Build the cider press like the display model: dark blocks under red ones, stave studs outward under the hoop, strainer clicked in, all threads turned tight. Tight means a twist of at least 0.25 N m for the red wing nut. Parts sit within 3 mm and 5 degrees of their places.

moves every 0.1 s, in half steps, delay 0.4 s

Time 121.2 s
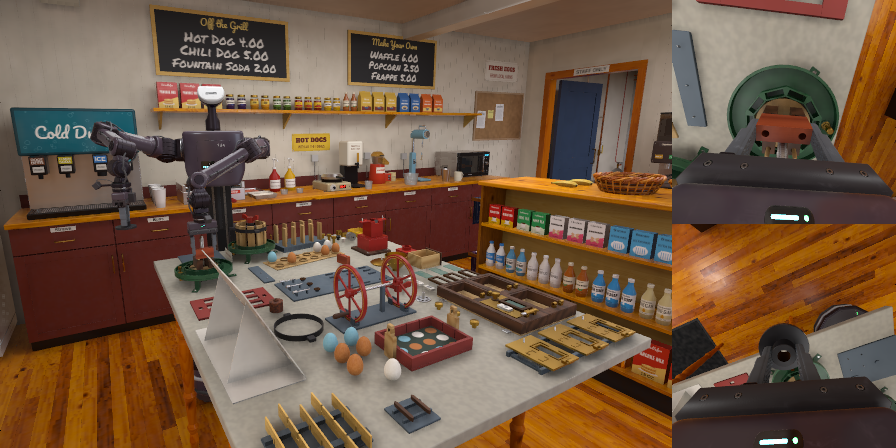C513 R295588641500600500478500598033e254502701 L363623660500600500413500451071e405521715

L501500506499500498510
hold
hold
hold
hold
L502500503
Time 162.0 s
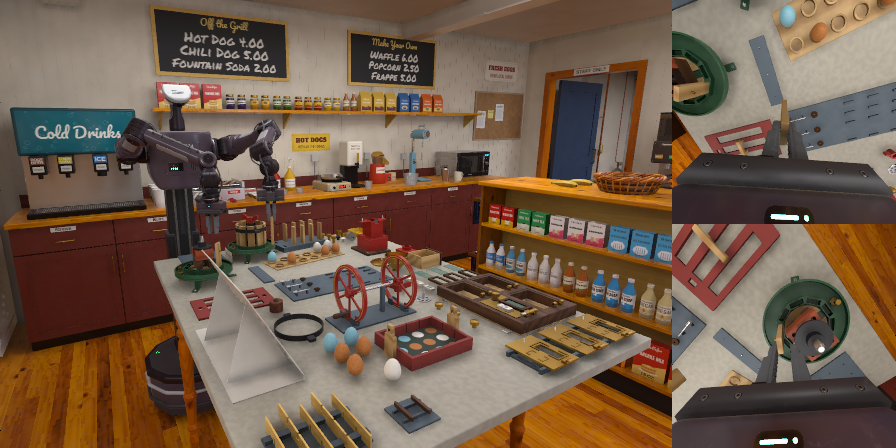C513 R372601661499600499401500515018e303499667 L433591670500600500599500514010e421500742

R411500416500526500500 L392496473500566500500
R412500418500526500500 L382498469500572500500e454486453
R409498417500526500500 L380498469500574500500e446482451
R409498417500524500500 L380498469498574501500e441486450
R412498418500524500500 L383504471498572501500
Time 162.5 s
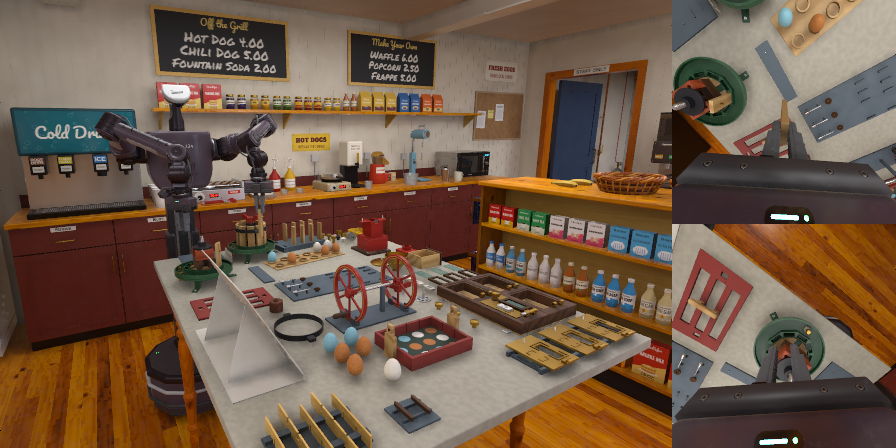C513 R349595639500600500407500537018e282495658 L419583666500600500599500485010e417494739

R415498419498524501500 L389512472500568500500
R425508429498522501500 L402526474500562500500
R440524445500518500500 L418542478498552501500
R463534467500512500500 L438556487498540501500
R484538486 L458564493498528501500
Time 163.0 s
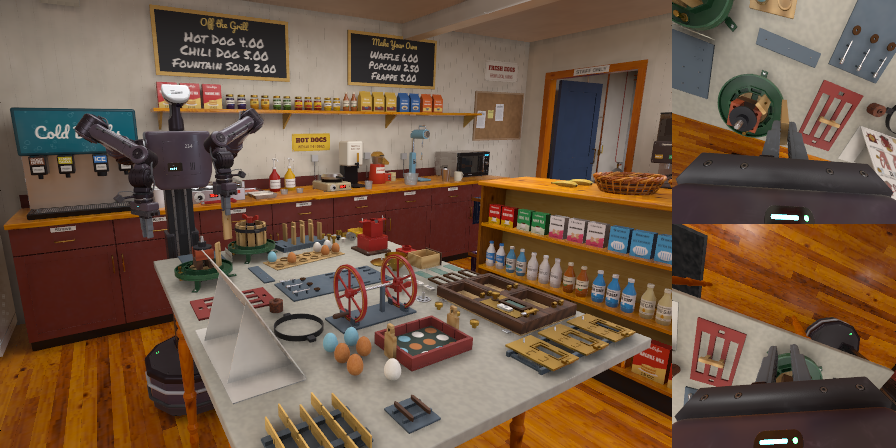C513 R325595615501600501419500558018e266497655 L386583657500600500565500424010e403489728

R497530499 L475566497498518501500e473536472
R500512504498500501500 L486564499498510501500
L491556501500504500500
L495548503500502500500
L498532504
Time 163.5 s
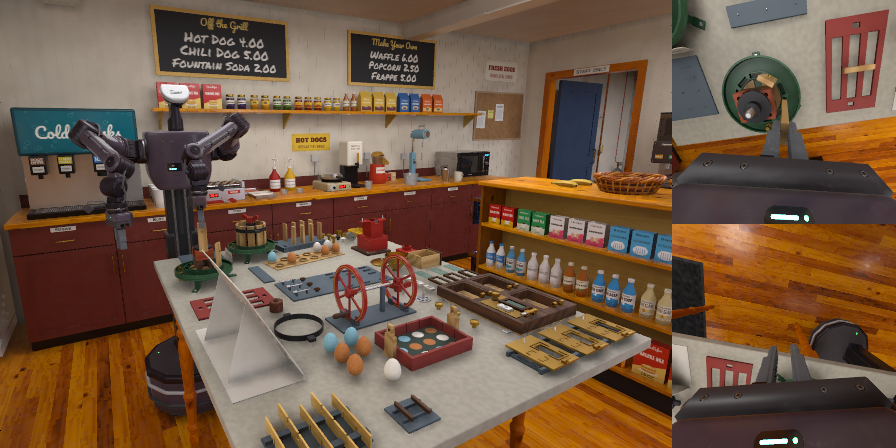C513 R310602601501600501428500569018e263502653 L365596651500600500525500403010e391495717

hold
hold
hold
L502498503
hold
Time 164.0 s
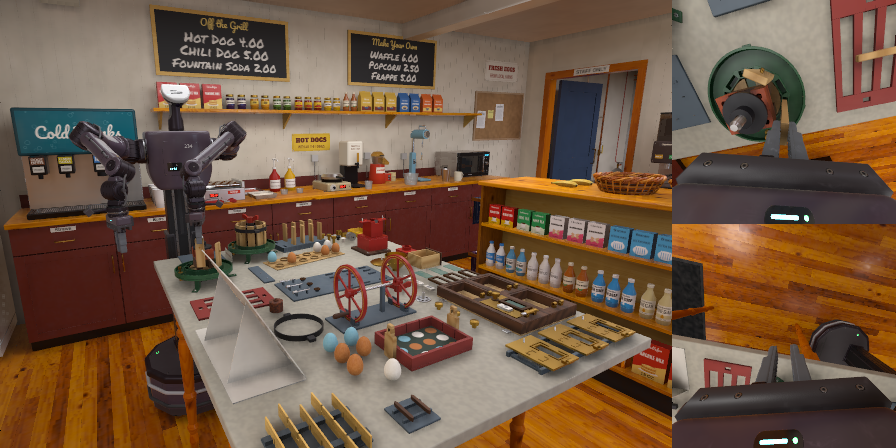C513 R310604601500600500428500569018e263503653 L363610650500600500520500402010e388503713

hold
hold
hold
L503498505
R503498505 L504498507
L503498505
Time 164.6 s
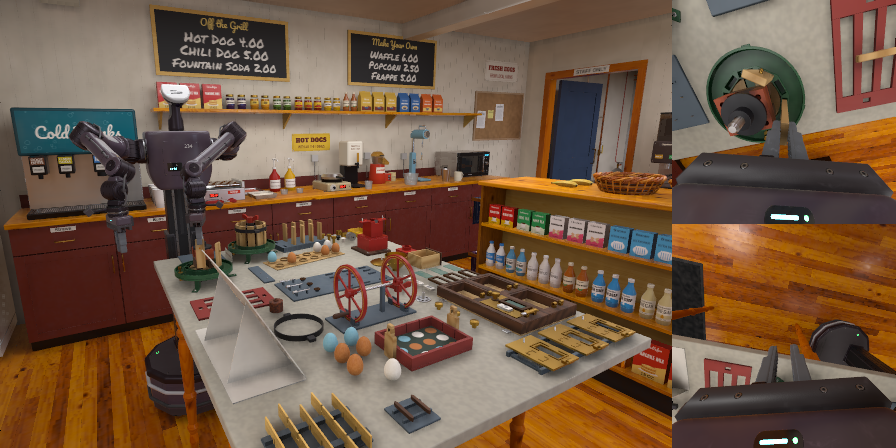C513 R310604601500600500428500569018e263503653 L363611650500600500520500402010e388504713

hold
hold
L499506503
L501514502
L501516502e499524494
L501514502e504530495
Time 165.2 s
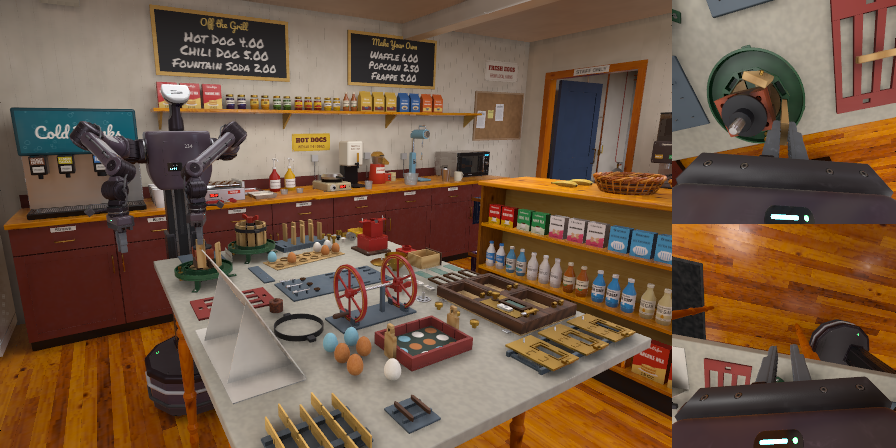C513 R311604601500600500428500569018e263503653 L363611650499600500520500402010e388504713

L502516503e501530494
L500520504e500524496
L500518504e494520494
L500514504
hold
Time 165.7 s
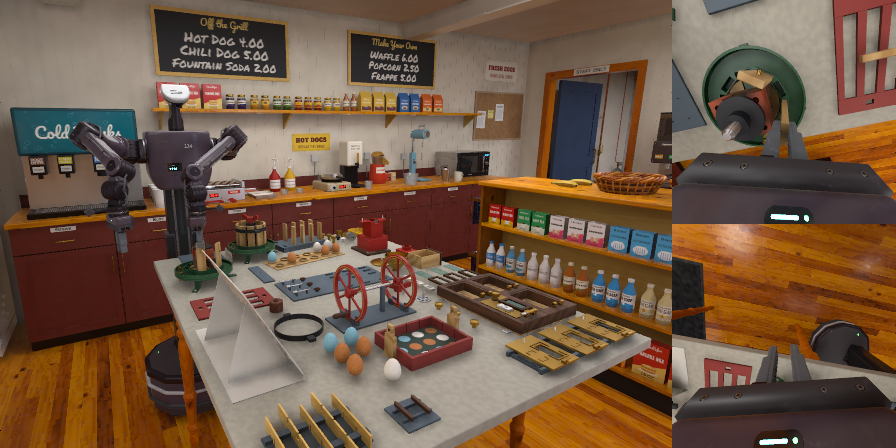C513 R311604601500600500428500569018e263503653 L363615650499600500520500402010e389508712

hold
R500498504 L502500503
hold
L502500503500500500510
L502500503500500500508
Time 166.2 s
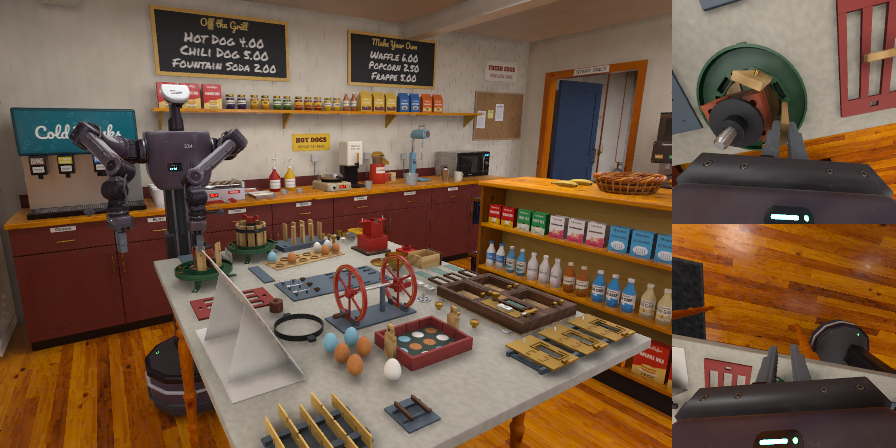C513 R311604601500600500428500569018e263503653 L363618650500600500520500402010e389511712

hold
hold
L499496503
L499480503
L500462504
L500448504
